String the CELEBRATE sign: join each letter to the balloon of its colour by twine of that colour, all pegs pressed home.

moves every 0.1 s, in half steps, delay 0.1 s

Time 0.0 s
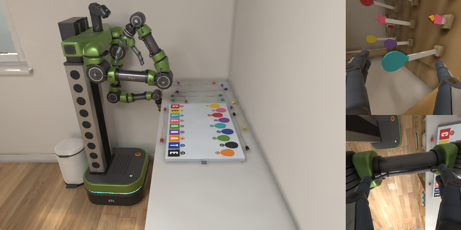C529 R437605594500600500600500492126t500425646i512574647m488574647e484630590 L501753698584554493446584505126t500575645i512426647m488426647e378709708

R498500500 L498498500
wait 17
R498496500t500501500i500499500m500499500 L496500500t500499500i500501500m500501500
R500484500501500510500t500509500i500491500m500491500 L482500502t500491500i500509500m500509500
R502470498502500520500t500512500i500488500m500488500 L462500503t500488500i500512500m500512500
R506452499503500534500t500511500i500489500m500489500 L433498506t500489500i500511500m500511500
R510440497502500542500t500510499i500490499m500490499 L407498508t500489500i500511500m500511500
R514430495504500549500t500511500i500489500m500489500 L383498510t500489500i500511500m500511500
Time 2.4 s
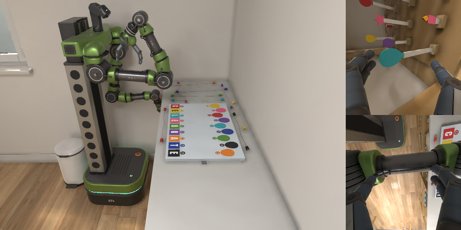C529 R437600593488599501599512492107t500437646i512561647m488561647e484629589 L495753698584554493446584505107t500563646i512438647m488438647e370707709

R516428495503500553500t500511500i500489500m500489500 L368500513t500489500i500511500m500511500
R516426495505500553500t500512500i500488500m500488500 L364500512t500489500i500499500m500511500
R516428495505500553500t500511497i500489496m500489496 L369498511t500489498m500511497
R512432495504500549500t500511493i500489492m500489492 L385498510t500489494m500511493
R506438497504500545500t500512486i500487485m500487485 L405498508t500488488m500512487
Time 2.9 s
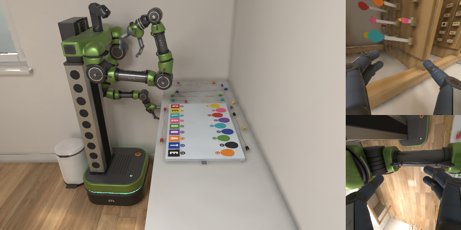C529 R440586593455589504589545492071t500455644i512543645m488543645e484630589 L471753701584554493446584505079t500546645i512443647m488456645e346695711

R498450498503500536500t500512486i500488487m500488487 L431498506t500488486m500512487
R492462501504500528500t500511491i500489492m500489492 L451500504t500489489m500511490
R490476501502500518500t500511496i500490497m500490497 L472500504t500490494m500510495
Rt500510499i500494499m500494499 Lt500490498m500509499
R496494500500500504500t500506499i500494499m500494499 Lt500494500m500505500
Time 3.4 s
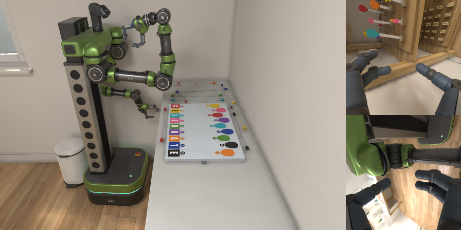C529 R439578592437577506577563494036t500472630i512526631m488526631e484631588 L459753702584554493446584505054t500528630i512442647m488473631e338688711

Rt500503498i500497499m500497499 L498498500t500495500m500505500
R498498500t500511494i500491497m500491497 Lt500493496i500510500m500506497
Rt500504498i500498499m500498499 Lt500498500i500502500m500502500
Rt500510496i500493498m500493498 Li500509499
Rt500496504i500502502m500502502 Li500511496
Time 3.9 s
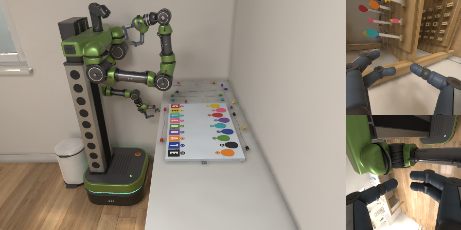C529 R439577592436577506576564493019t500483626i512519629m488519629e484631588 L459753702584554493446584505040t500520628i512447647m488480630e338688712

R494500501
Li500513488
R494500501t500497501 Li500513487
Li500512489
Li500511495
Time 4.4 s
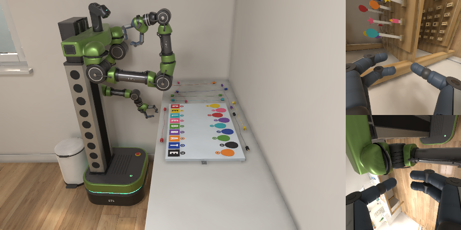C529 R439577592436577506577564493024t500479630i512520631m488520631e484631588 L459753702584554493446584505031t500522630i512467634m488480631e338688712

Li500509498
Li500506499
Lt500497499i500502499m500502499
R496496500 L498498500t500500499i500503500m500500499
R496488500e500488500 L498488500m500499500e500490500
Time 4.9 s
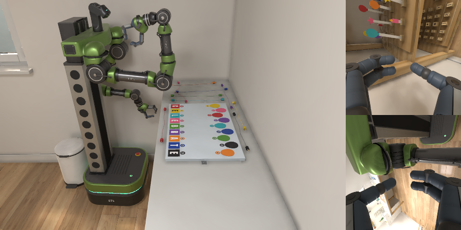C529 R439577592436577506576564493025t500478630i512520631m488520631e484631588 L459753702584554493446584505024t500520629i512477630m488480630e338688712

R496474500e500476500 L498476500t500501500m500499500e500476500
R498460500e500460500 L498460500e500460500
R498446500e500446500 L498446500e500450500
R498434500e502434500 L498434500e498444500
R498434500e502434500 L500434500e500444500
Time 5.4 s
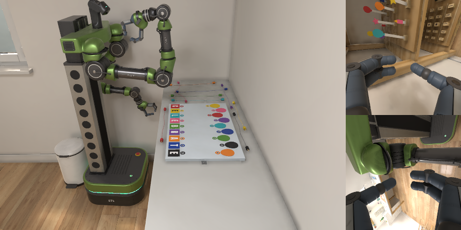C529 R439570592436577506577564493025t500478630i512520631m488520631e484624588 L459745702584554493446584505025t500521629i512479631m488479630e337681712

R496436502e500438500 L500436500e500444500
R496442502e500442500 L500440500e500444500
R498442502e500442500 L500440500e500444500
R498444500e500446500 L498444500e500444500
R498442500e500444500 L498444500e500444500
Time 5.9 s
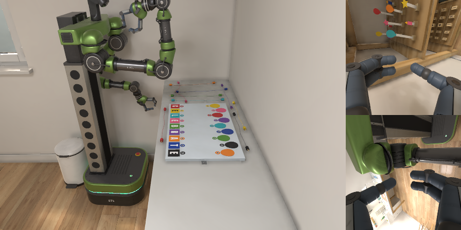C529 R439558592436577506577564493025t500478630i512520631m488520631e484612588 L459733702584554493446584505025t500521629i512479631m488479630e337670712

R498446500e500446500 L498446500e500444500
R496444500e500446500 L498444500e500444500
R496444500e500446500 L498444500e500444500
R496444500e500444500 L498444500e500444500
R498442500e500442500 L498442500e500444500
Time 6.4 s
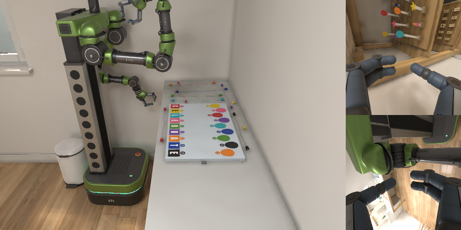C529 R439547592436577506576564493025t500478630i512520631m488520631e484601588 L459722702584554493446584505025t500521629i512479631m488479630e337659712

R498442500e500444500 L500442500e500444498
R498442500e500444500 L500442500e500444498
R498442502e500444500 L500442500e500444498
R496448502e500448500 L498448500e502444500
R496458502e498458502 L498458500e502446500
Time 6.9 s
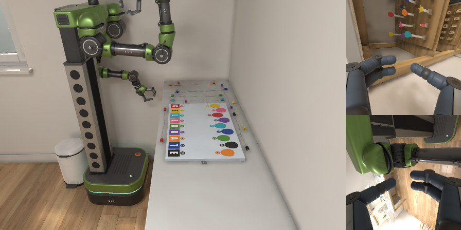C529 R439537592436577506577564493025t500478630i512520631m488520631e484592588 L459712702584554493446584505025t500521629i512479631m488479630e337650712

R496472500 L498472500e502460500
hold
hold
hold
hold
R494484501501500510500 L496490498494496499500
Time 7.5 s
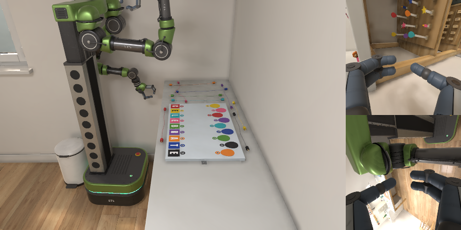C529 R439532592436577506576564493025t500478630i512520631m488520631e484587588 L459708701584554493446584505025t500521629i512479631m488479630e338643712

R490472501502500520500 L494484495488494501500
R486458503503500534500 L493478489482490500500
R484448501504500543500 L491472485476488502500
R488442501504500549500 L492468481472484502500
R492438501503500553500 L494466479470484503500
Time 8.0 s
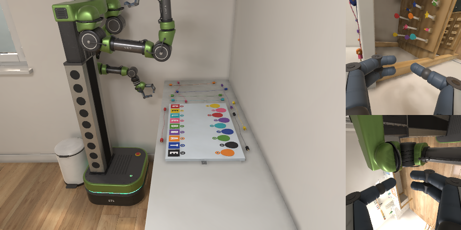C529 R437526593424564507564576495025t500478630i512520631m488520631e484589588 L458705700584554492446584493025t500521629i512479631m488479630e337642710

R500440500503500553500 L496466476470484503500
R508440499505500555500 L500464476470486503500
R516442499505500553500 L504464474469486505500
R524444498505500555500 L508464475469486507500
R530446497505500555500 L512464473469486507500
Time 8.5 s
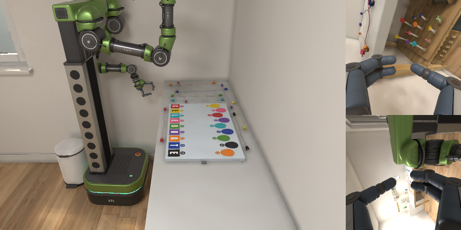C529 R437514593406534508534594497025t500478630i512520631m488520631e482595589 L458698695583555490445578471025t500521629i512479631m488479630e335641708

R538448497503500554500 L517464471469486509500
R545450496503500553500 L521464472471486511500
R551452496503500553500 L525462470471486511500
R557456495505500553500 L531460471471486513500
R563458495505500555500 L535460471471486513500
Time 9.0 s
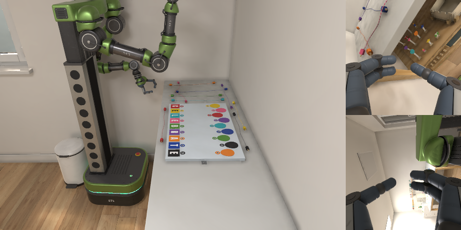C529 R447502592401495509495600500025t500478630i512520631m488520631e479605589 L462691689580559487444565449025t500521629i512479631m488479630e341646708

R569464494505500555500 L540458473473486516500
R575468495505500555500 L544456474472488518500
R579474493505500553500 L550454476474488518500
R585478493505500553500 L552452478474488520500
R589486492503500553500 L554452481476486520500
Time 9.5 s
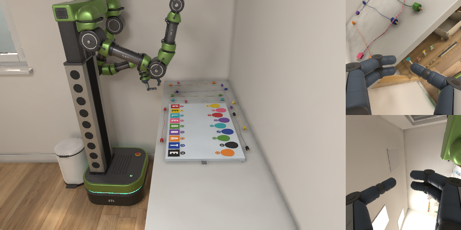C529 R460495591407463508463593503025t500478630i512520631m488520631e476612589 L470683685575564483443549434025t500521629i512479631m488479630e352653708

R593492492503500554500 L556454483476486520500
R595498492503500554500 L558460485478484520500
R597504492505500555500 L557464487478484520500
R601510493505500553500 L557470487480482522500
R603518491505500553500 L557472487482480523500
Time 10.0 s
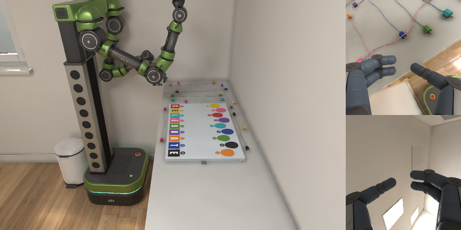C529 R482494589429430506430571506025t500478630i512520631m488520631e471623590 L482675681567572480445528421025t500521629i512479631m488479630e375663707

R605526491505500553500 L558474485486478523500
R603534491505500555500 L556476481488478523500
R603542491503500554500 L552476476492478523500
R601548491503500554500 L549476472494476522500
R597554490503500553500 L541478467496474522500
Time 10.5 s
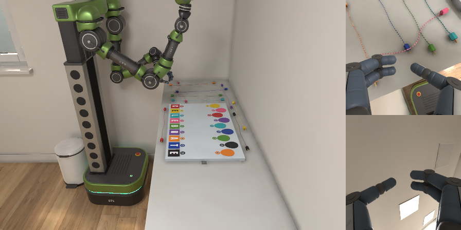C529 R504500587459409504409541508025t500478630i512520631m488520631e465631590 L493671677557580483455514412025t500521629i512479631m488479630e395667707

R595562492505500553500 L537480465496472520500
R591570492505500553500 L529482464496472518500
R587576494505500553500 L525482464497470516500
R581584493505500553500 L521484466497470516500
R575588495503500554500 L517486465497470514500
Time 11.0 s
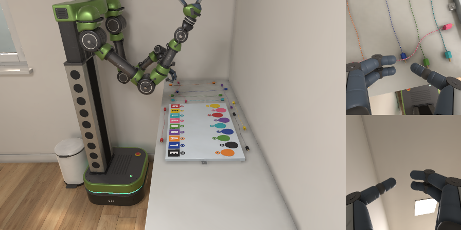C529 R522512585489401501401511509025t500478630i512520631m488520631e459638591 L499668671550586491469508405025t500521629i512479631m488479630e405667706

R569596494503500554500 L513488469497472514500
R563602495503500554500 L511490471497474512500
R553608497505500553500 L506490476497478510500
R547612496505500553500 L506492480497482506500
R536616497505500553500
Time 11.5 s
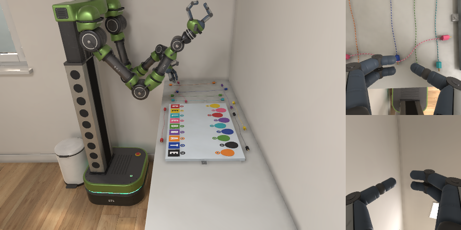C529 R537534584529404498405471508025t500478630i512520631m488520631e448648592 L502666665543590498487504401025t500521629i512479631m488479630e413666703

R528620498505500553500
R518624500505500553500
R508628501503500553500
R496632502503500554500
R486632501503500554500
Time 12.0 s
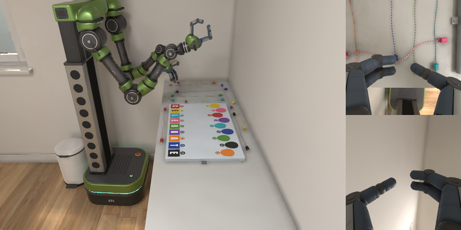C529 R542559584561421495421439507025t500478630i512520631m488520631e435656593 L502665665542591499490503401025t500521629i512479631m488479630e414666703

R472634504505500555500
R461632505505500553500
R451622506506500549500
R449608506504500543500
R451588504503500536500
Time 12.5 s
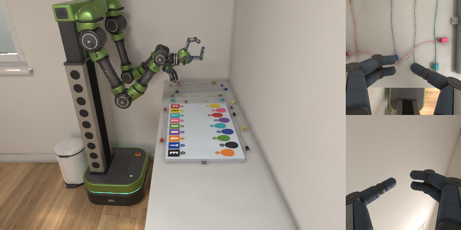C529 R535585584584446493446416504025t500478630i512520631m488520631e420662594 L502665665542591499490503401025t500521629i512479631m488479630e414666703

R460568502502500528500
R472542502
hold
hold
R496500502
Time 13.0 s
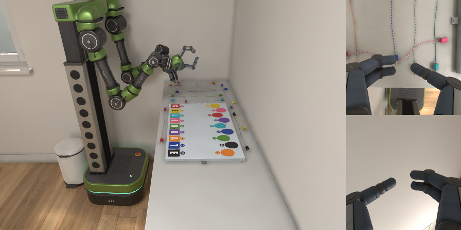C529 R531594584590457492457410504025t500478630i512520631m488520631e413664595 L502666665542591499490503401025t500521629i512479631m488479630e414666702

hold
hold
hold
hold
R500498500 L496498502
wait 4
R498492502 L498494500
R498480502e504482500 L498482500e504484498
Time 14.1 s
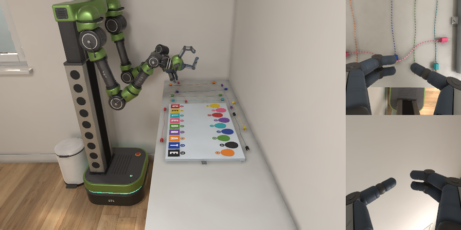C529 R531594584590457492457410504025t500478630i512520631m488520631e413664595 L502665665542591499490503401025t500521629i512479631m488479630e414666703

R498462502e506466501 L498462500e504466498
R496444502e508450499 L498444500e506450499
R496434500e510442499 L498434500e508444497
R496434500e510442499 L498434500e508442497
R498438500e506442499 L498440500e504442498
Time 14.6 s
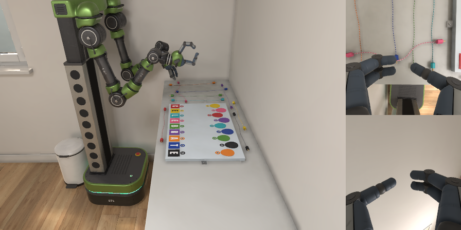C529 R531585585590457492457410504025t500478630i512520631m488520631e415656594 L502657665542591499490503401025t500521629i512479631m488479630e415658702

R498452502e494444499 L498454502e496444502
Re490460501 L498472502e492458503
hold
hold
hold
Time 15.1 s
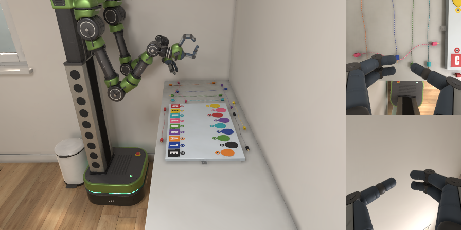C529 R530578585590457492457410504025t500478630i512520631m488520631e413649595 L502650665542591499490503401025t500521629i512479631m488479630e414650703

hold
hold
B501495500
B503488501
B506479502
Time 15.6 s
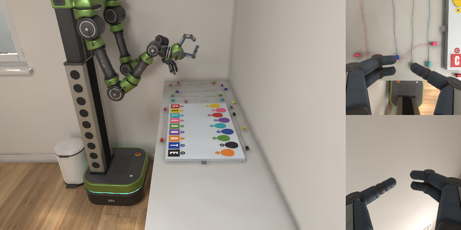C529 R531578584590457492457410504025t500478630i512520631m488520631e414649593 L502650664542591498490503401025t500521629i512479631m488479630e414650701

L499498492 B508471502
B510463502
B512456503
B514449503
B515443504
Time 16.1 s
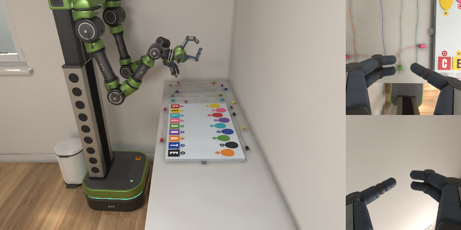C529 R534578570590457493457410504025t500478630i512520631m488520631e417649578 L505650649542591499490503401025t500521629i512479631m488479630e416650686

B516439504
B517435504
B518432504
B519429505
B519428505
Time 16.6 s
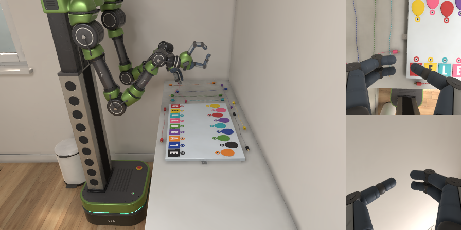C529 R541578539590457494457410503025t500478630i512520631m488520631e424649546 L511650619542591500492503400025t500521629i512479631m488479630e422650654

B519428505
B519429504
B519431504
B518434504
R498498502 B516438504
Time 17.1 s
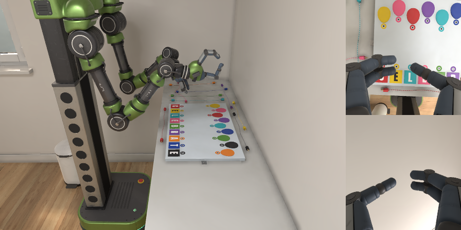C529 R551578501590457496457410502025t500478630i512520631m488520631e434649503 L519650579542591501494504400025t500521629i512479631m488479630e430650611

B515443504
B514448504
B512455503
B510462502
B508470502
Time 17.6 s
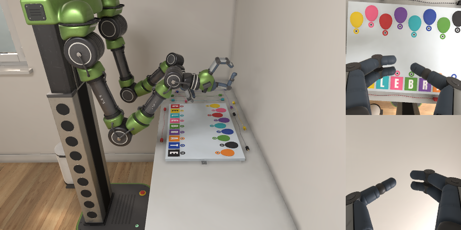C529 R558579475590457497457410501025t500478630i512520631m488520631e441649478 L525650553542591501495504400025t500521629i512479631m488479630e435650585

B506477502
B504485501
hold
hold
hold
